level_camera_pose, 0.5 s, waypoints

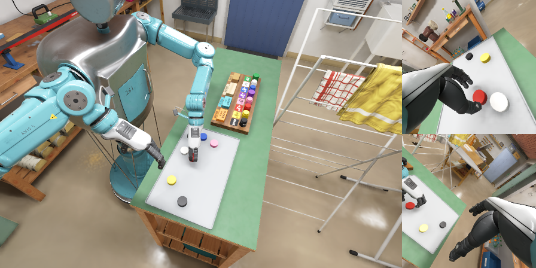R -143 490 307, 0 100 0, 95 0 -32, 96, tips 15 -12 123, 21 106 124, 4 106 125. L -4 742 493, 0 100 0, -7 0 100, 48, tips 15 -15 125, 24 -79 125, 6 -79 126. Base. Camera 797, 3 78 63, 100 -4 0
R464622327500600500595500468096t500500500i500500500m500500500 L499686373500600500493500600048t500500500i500500500m500500500 B500500500

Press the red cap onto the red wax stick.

L500693373500600500492500600039t500494500i500505500m500506500
